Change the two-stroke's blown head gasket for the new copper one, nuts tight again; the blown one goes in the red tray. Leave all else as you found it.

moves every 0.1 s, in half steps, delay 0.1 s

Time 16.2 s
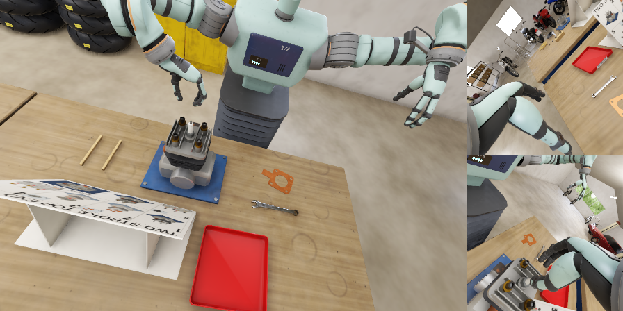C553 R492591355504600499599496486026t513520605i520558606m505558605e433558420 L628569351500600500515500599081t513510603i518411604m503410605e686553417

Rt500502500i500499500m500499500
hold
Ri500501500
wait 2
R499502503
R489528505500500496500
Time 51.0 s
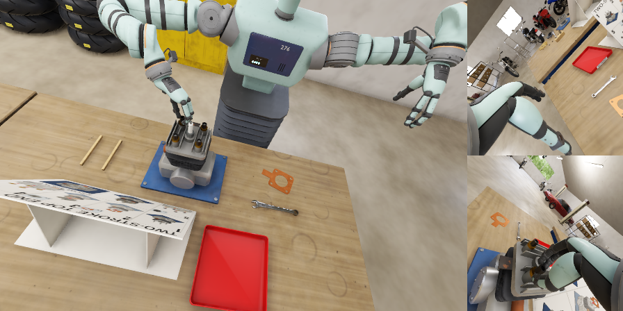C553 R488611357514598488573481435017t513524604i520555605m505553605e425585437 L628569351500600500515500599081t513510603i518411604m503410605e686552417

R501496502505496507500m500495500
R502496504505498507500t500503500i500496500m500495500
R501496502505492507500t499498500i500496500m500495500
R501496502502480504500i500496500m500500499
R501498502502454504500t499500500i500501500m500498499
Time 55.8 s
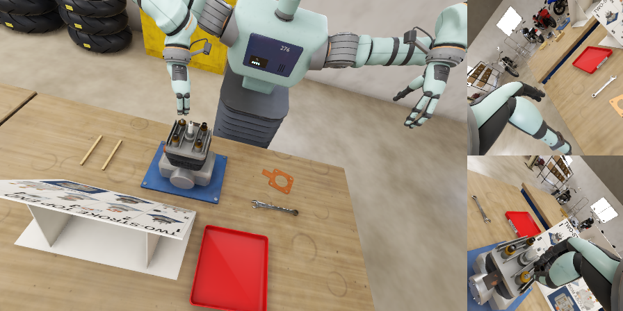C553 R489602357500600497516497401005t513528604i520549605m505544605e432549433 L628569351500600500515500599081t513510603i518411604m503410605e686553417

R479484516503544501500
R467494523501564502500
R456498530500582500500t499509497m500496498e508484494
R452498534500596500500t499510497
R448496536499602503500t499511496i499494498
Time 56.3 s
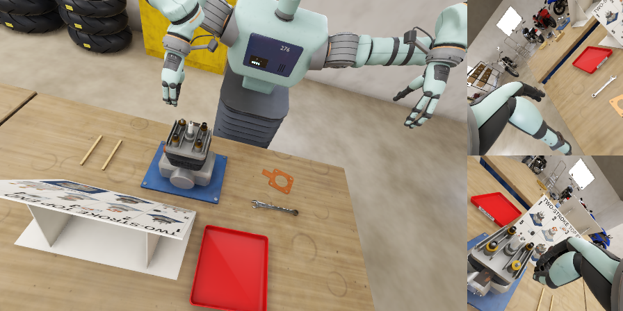C553 R481599362500600500468500405005t513528604i520549605m505544605e433546434 L628569351500600500515500599081t513510603i518411604m503410605e686553417

R448498536501604502500m500495498
R447498534501604502500
R447498534501604502500
R448498536501604502500
R448500536501604502500
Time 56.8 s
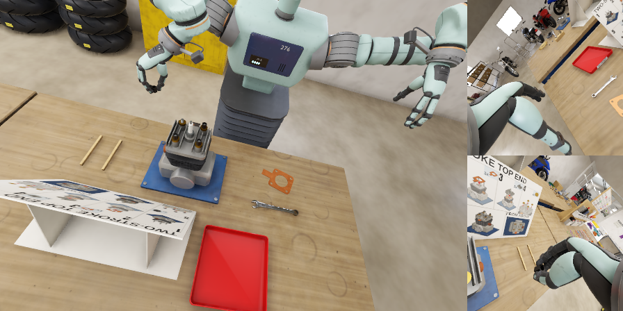C553 R466599371501600499403501475005t512529604i520549605m506544606e436543428 L628569351500600500515500599081t513510603i518411604m503410605e686552417

R454506534501604502500e511490484
R458512529503602501500e509494485
R467520523501602502500
R474528520501604502500
R480538515500602500500
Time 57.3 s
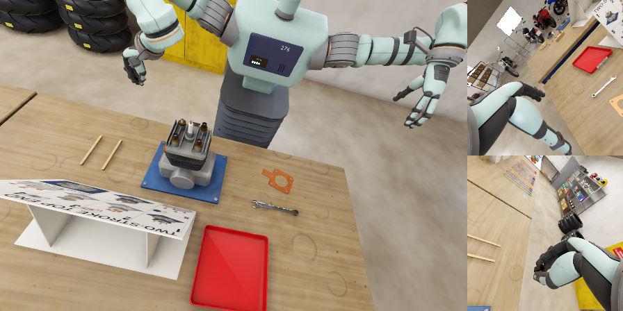C553 R454603379500600499434501575005t512528604i520549605m506544606e436545425 L628569351500600500515500599081t513510603i518411604m503410605e686553417

R485546511500600500500
R491552508500602500500
R495556504500602500500
R499558503500600500500
R499560503498602501500
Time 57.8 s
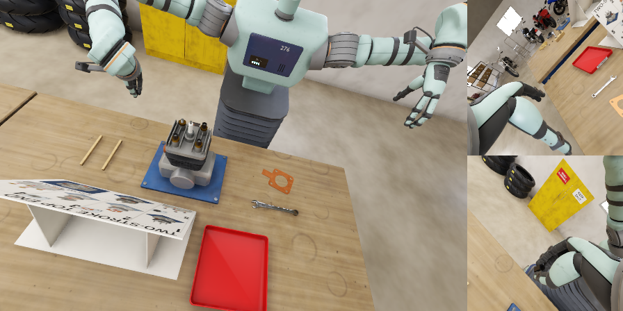C553 R451616381500600500517500599005t512528604i520549605m506544606e432557425 L628569351500600500515500599081t513510603i518411604m503410605e686553417

R501560502497602499500
R501558502497602499500
R501558502497602499500
R501560502496600500500t501511497i498493498m499495497
R501560502496590502500
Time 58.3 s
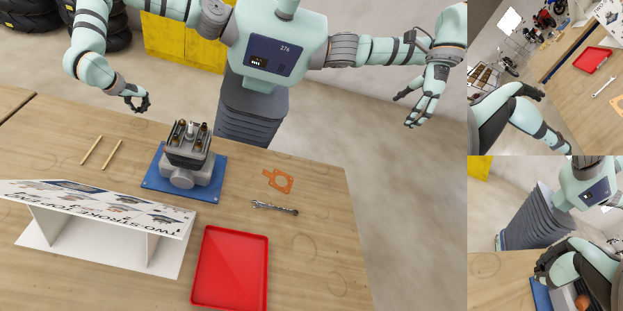C553 R451635381500600501595500531005t512528604i520549605m506544606e426566439 L628569351500600500515500599081t513510603i518411604m503410605e686553417

R501564502497572499500
R501576502496542500500
R501584502496518502500
R503572501
R503552501e497524479
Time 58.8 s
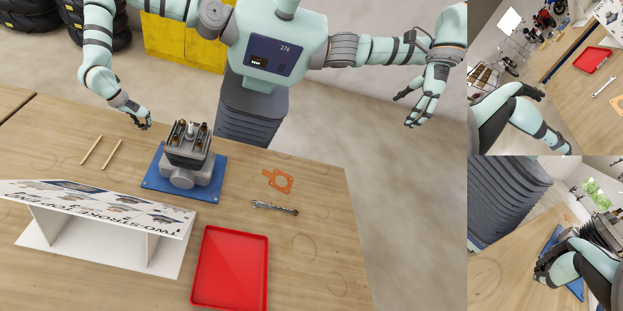C553 R451656381500600501599500485005t512528604i520549606m505543605e425572440 L628569351500600500515500599081t513510603i518411604m503410605e686553417

R501532502e500512485
R502520504498500501500e501510487
R503514501t501509498i499494498
R502510499t501507498m500497498
R501506502
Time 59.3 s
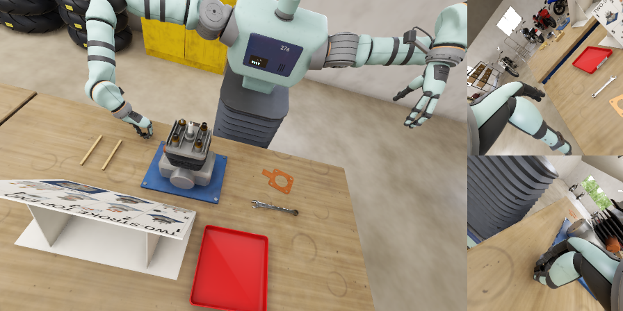C553 R451664381500600500599500485005t512528604i520549606m505543605e425574437 L628569351500600500515500599081t513510603i518411604m503410605e686553417

Ri499495498
Rt500509497m500496498
Rt501511497i499494498
Rt500509498i499495499m500497499
Rt500503499i499498499m500499499
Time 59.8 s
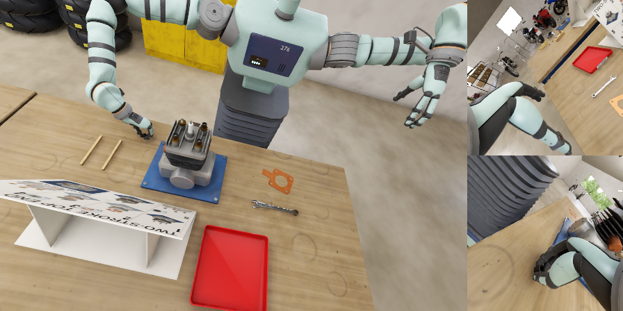C553 R451665381500600500599500485005t512528604i520548605m506543605e425575437 L628569351500600500515500599081t513510603i518411604m503410605e686553417

R501500502500498500500t500499500i500501500m500501500
R501500502500496500500t500498500i500502500
Rt500498500i500502500m500502500
R501494502500498500500t500497500i500503500m500503500
R501490502t500493500i500507500m500508500
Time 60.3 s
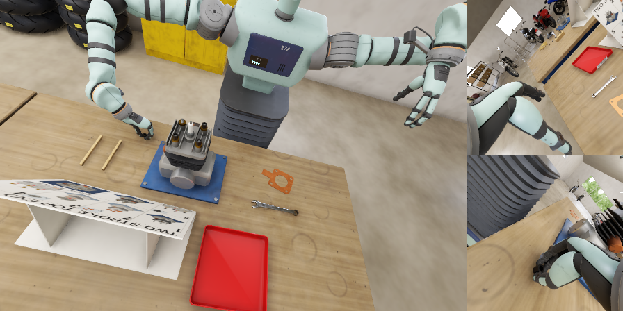C553 R451665381500600500599500487008t512527604i520549605m506545605e425575437 L628569351500600500515500599081t513510603i518411604m503410605e686553417

R501480502500498500500i500507500m500511500
R501468502t501498500i500505500
R501444502i500502500
R501420502
R501400502t500501500
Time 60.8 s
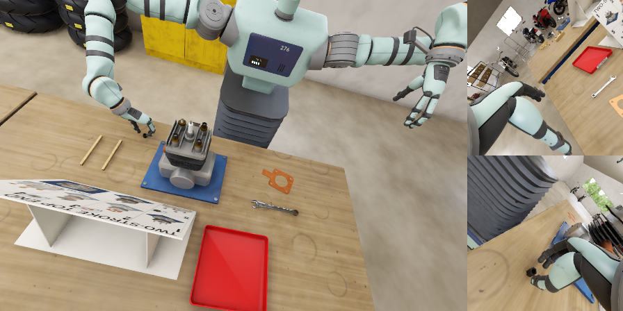C553 R451658381500600500599500488023t513521604i520557605m506556605e425571439 L628569351500600500515500599081t513510603i518411604m503410605e686553417

R501386502
R501382502
R504380498
R514382492500502500500
R525388482
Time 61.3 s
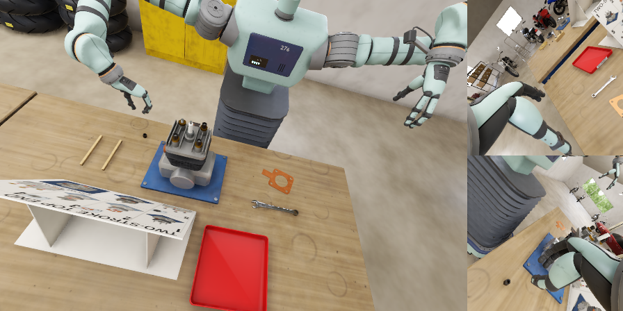C553 R451624380499600500599501487022t513522604i520557605m506557605e427559450 L628569351500600500515500599081t513510603i518411604m503410605e686553417

R542398466
R558412453
R572434440
R583454431e507506416
R590474427499502498500e514504408
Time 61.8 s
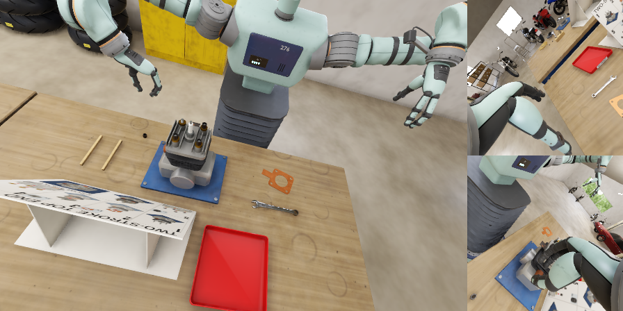C553 R464602370499600500599501487022t513522604i520557605m506557605e427559441 L628569351500600500515500599081t513510603i518411604m503410605e686553417

R592488427
R592496427
R590498427498502501500
R584498433
R575502441
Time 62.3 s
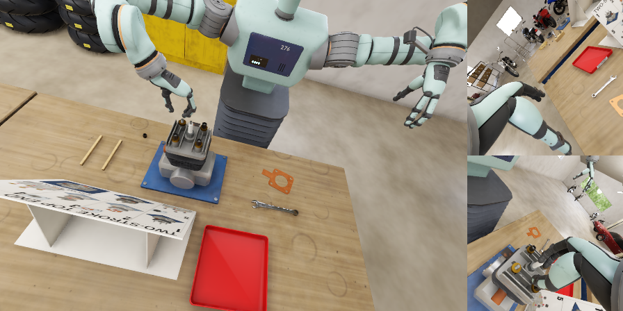C553 R489599349498600501599502486022t513522604i520557605m506557605e435561415 L628569351500600500515500599081t513510603i518411604m503410605e686552417

R553516457
R533532475
R515544489498500501500
R502546499
R499538503
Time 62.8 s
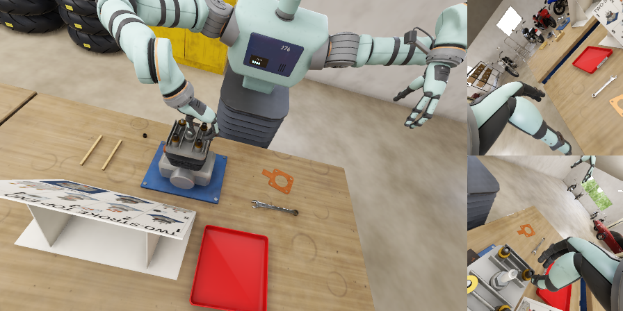C553 R502605339498600501599502485022t513522604i520557605m506557605e442565402 L628569351500600500515500599081t513510603i518411604m503410605e686552418

R499526503
R501512502
hold
hold
hold
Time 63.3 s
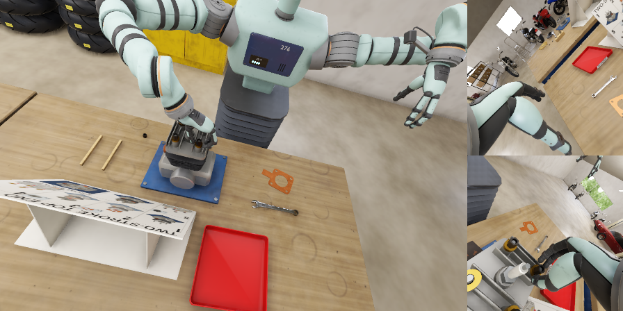C553 R502612339498600500599502486022t513522604i520557605m506557605e442568401 L628569351500600500515500599081t513510603i518411604m503410605e686552418

Rt500505500i500495500m500495500
hold
Rt500505500i500495500m500495500
R499496503t500505500i500495500m500495500
R500496504500498500500t500499500i500495500m500495500
R500498504500496500500t500499500i500495500m500495500
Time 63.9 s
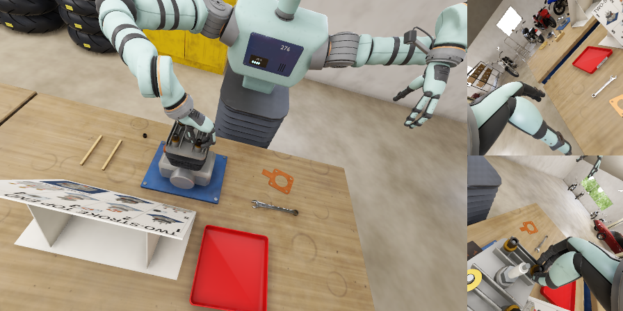C553 R502612339498600500599502486011t513527605i520550606m506550605e442568401 L628569351500600500515500599081t513510603i518411604m503410605e686552418

R499498503499486498500t500503499i499499499m500499499
R499498503499468498500t501508498i499498499m500497498
R497498503502438499500t501512497i499496498m499496497
R499498503502410499500t500509498
R501498502501398497500m499494498
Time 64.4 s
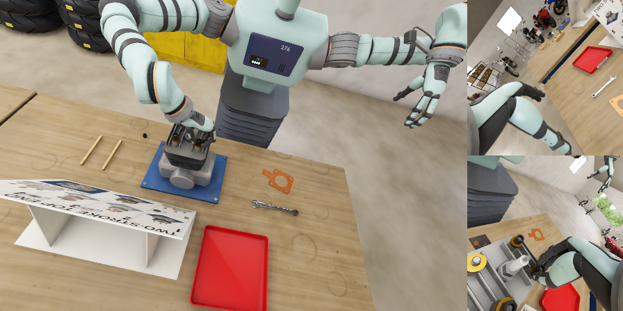C553 R502612339499600500599501514009t513528604i520549605m506551606e446568397 L628569351500600500515500599081t513510603i518411604m503410605e686552418

R501498502502396499500t499508497i499495498m500494497
R501498502500396500500t499510497m500494497
R499498503502396499500
R499496503504396500500t499509497
R500496500507396501500m501496498
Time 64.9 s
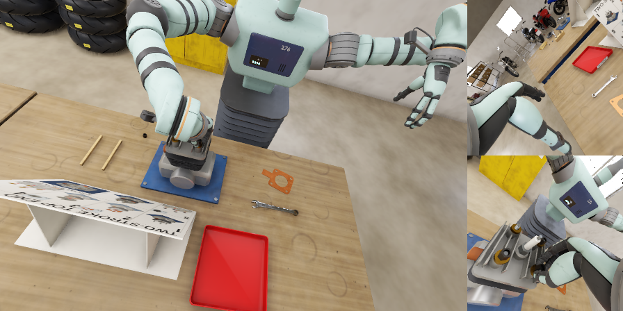C553 R502612339502600502533497594007t513529604i521549605m504549605e473559381 L628569351500600500515500599081t513510603i518411604m503410605e686552418

R500496500508396503500
R499496503508396503500
R499496503506396504500
R497496503502396505500
R495496504499394503500
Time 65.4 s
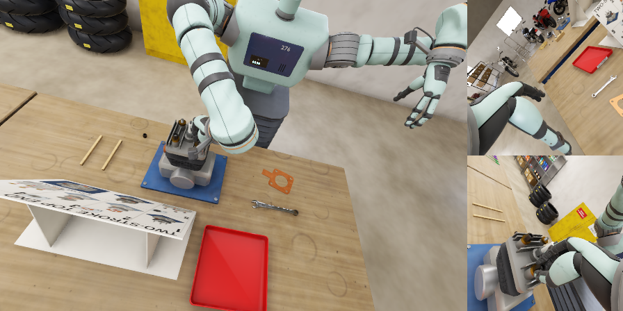C553 R503612339496600508448491585007t513531604i521550605m505551605e489550379 L628569351500600500515500599081t513510603i518411604m503410605e686552418

R497496503497394497500t499507498i498494498m500494498
R497496503497396493500
R495496502498398490500
R496496502500398491500e432484534
R498496501501398493500t502509497i499496499
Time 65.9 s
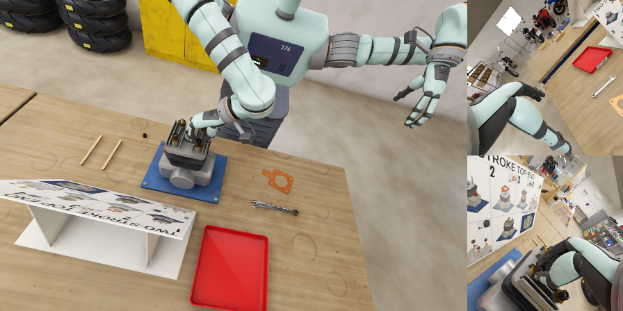C553 R502612339495600500400495500006t511529604i520547605m506549605e480538387 L628569351500600500515500599081t513510603i518411604m503410605e686552417

R498496501502398495500
R498496501502398495500
R498498501503398497500
R498498501504398498500
R498496501505398498500
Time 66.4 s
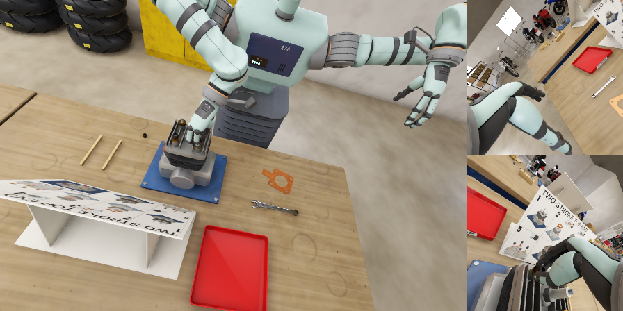C553 R502612339499600500447500415006t512528604i519547605m506549605e459538399 L628569351500600500515500599081t513510603i518411604m503410605e686553417

R498496501505406496500
R498496501503442497500
hold
hold
hold
